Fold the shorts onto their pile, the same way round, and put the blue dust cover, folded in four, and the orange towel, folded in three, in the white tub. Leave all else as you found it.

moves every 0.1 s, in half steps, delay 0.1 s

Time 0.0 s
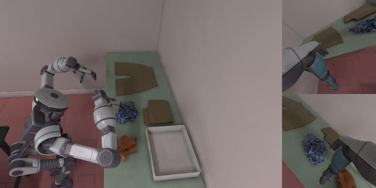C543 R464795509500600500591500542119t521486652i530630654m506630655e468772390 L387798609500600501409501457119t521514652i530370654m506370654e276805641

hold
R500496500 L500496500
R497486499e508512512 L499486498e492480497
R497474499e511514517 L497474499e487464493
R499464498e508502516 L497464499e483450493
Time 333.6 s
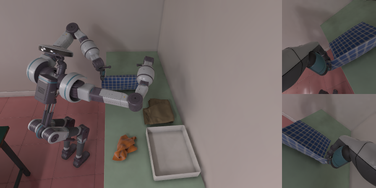C543 R524788621501599486488515598000t519554651i531566654m506567654e505753496 L425790608502599486513486402000t521449651i529433654m506434652e355701670

R493512548492498497500 L491512545492500497500
R493510553492498497500 L493510548493500499500
R494510555492500497500 L494510550491500500500
R493510553493500499500 L494512550490500498500
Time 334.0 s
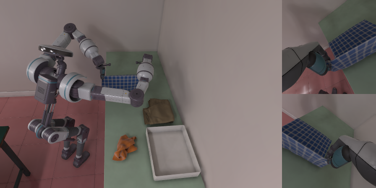C543 R522791630503598479487521597000t519554651i531566654m506567654e508754509 L424793618502598480512480403000t521449651i529433654m506434652e345706677

R492512551493500499500 L493512548492500497500
R494516550492500497500e502496562 L494514546492500497500e457516522
R495518547490500498500 L495518543491500500500e460520522
R494520546490500498500 L495518543491500500500e460524522
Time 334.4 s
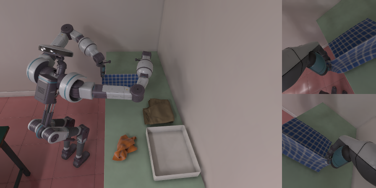C543 R521794642503596473487527596000t519554651i531566654m506568654e509754523 L423796628503596473512473405000t521448651i529433654m506434652e335711683

R494524546492500497500 L495520543492500497500
R495524547492500497500 L493520544492498497500
R494522546490500498500 L493522544490498498500
R494524546490500498500 L495522543490500498500
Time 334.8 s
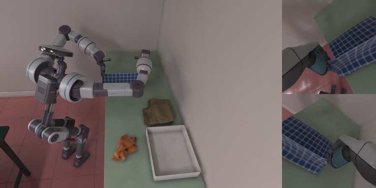C543 R520798651504594467488534593000t519554651i531566654m506568654e508754536 L421800637504594467512466407000t521448651i529433654m506434652e327717688

R494526546492500497500 L495524543490500498500
R495528543492500497500 L494524541492500497500
R496528540490500498500 L494526541492500497500
R494528541490498498500 L495526538492500497500
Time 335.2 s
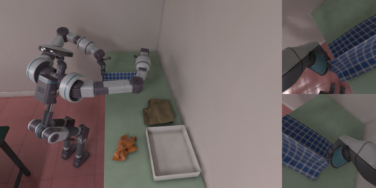C543 R519804661505592460488540591000t519554651i531566654m506568654e506756549 L420805646505591460512459409000t521448651i529433654m506434652e319724692

R494530541492498497500e485498559 L495526538490500498500e470524508
R494532541492500497500 L495528538490500498500e472520507
R495532538492500497500 L495530538490500498500e475528508
R495536538490500498500 L495532538493498499500
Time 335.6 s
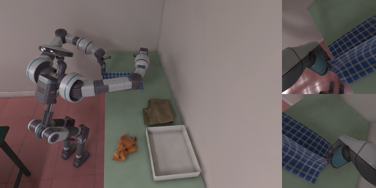C543 R518810669506588454488547588000t519554651i531566654m506568654e503757562 L419811654506588453511453412000t521448651i529433654m506434652e312729694

R496532540492500497500 L495530538492498497500
R494542537490500498500 L493538535490500498500
R496534538492500497500 L496534536490500498500
R496534538492500497500 L497532535492500497500
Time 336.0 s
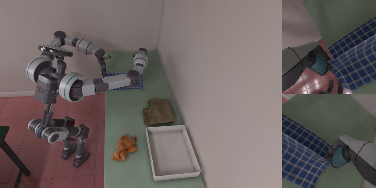C543 R517818677506585447489553584000t519554651i531566654m506568654e498758575 L418818662506585447511447416000t521448651i529433654m506434652e307737696

R496536536492498497500 L496532533493500499500
R495536534492498497500 L494532532493500499500
R496536531492500497500 L495532530493500499500e486518503
R496532527495500498500 L496528527495500498500
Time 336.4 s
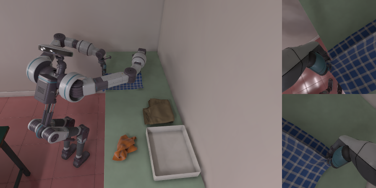C543 R516825685507581442489559580000t519554651i531566654m506568654e490761588 L417825669507581442510442420000t521448651i529433654m506434652e304743697

R497524521496500497500 L498522519495498498500
R498514514497500499500 L499514512
R499508507 L499508507
hold
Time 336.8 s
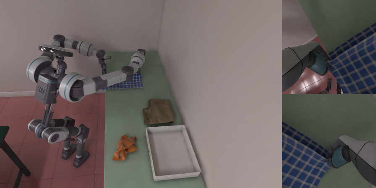C543 R515831689507579439490562578000t519554651i531566654m506568654e484763597 L417830674508579439510438422000t521448651i529433654m506434652e302746697

R500500500
hold
hold
hold
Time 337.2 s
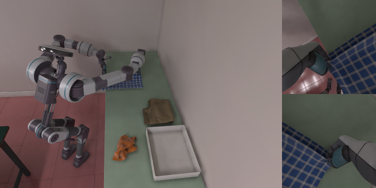C543 R515831690508579439490562578000t519554651i531566654m506568654e484764597 L417830674508579439510438422000t521448651i529433654m506434652e302747697

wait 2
R500504504 L500504504
R499510512 L498510510
R497516517 L497516513500502500500
R497516517t505518493 L497516513t503483494
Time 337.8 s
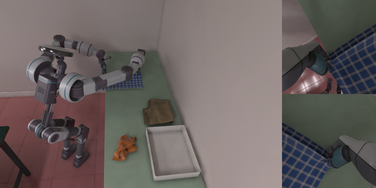C543 R515832691507579439490562578000t519554651i531566654m506568654e483764598 L417831675508579439510438422000t521448651i529433654m506434652e302747697

Rt505512496i499491497m501495498 L497510508t502488496i501510496m500502499
Rt503501500i499498499m500499499 Lt501500500i501502499m500497501
Rt503491502i499505501m500504501 L501498497t500507502i501496501m500494502
R501498497t503492502i499503500m500502500 Lt500508503i500496501
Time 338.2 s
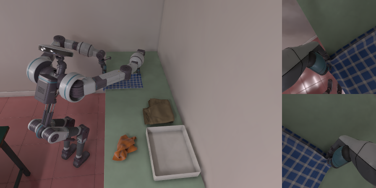C543 R514834693508579439490562578000t518553651i531567654m506568654e480765601 L416833677507579439510438422000t521448651i530432654m505433653e302749697

R501496497t503489501i499506500m500505500 L501496497t500511502i500493500m500493501
R501496497t501496501i500502500m500501500 L501496497t500504501i500497500m500498500
R501496497t500496500i500505500m500504500 L501496497t500504500i500496500m500496500
R500496500i500502500m500502500 L500496500t500501500i500499500m500499500
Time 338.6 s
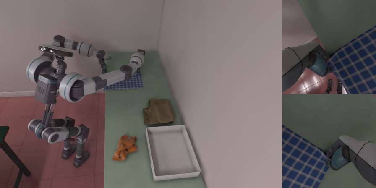C543 R515834692508579439490562578009t522543653i530572654m506573654e481765601 L416832676507579439510438422012t521459653i530426654m506426654e302748697

R498494510t500495500i500505500m500505500 L498494510t500504500i500496500m500496500
R496492522t500499500i500501500m500502500 L497492521t500501500i500499500m500499500
R495490530502500499500t500496500i500504500m500504500 L496492529502500499500t500504500i500496500m500496500
R495488530504500500500t500499500i500502500m500502500 L495490530504500500500t500501500i500499500m500499500e497484499
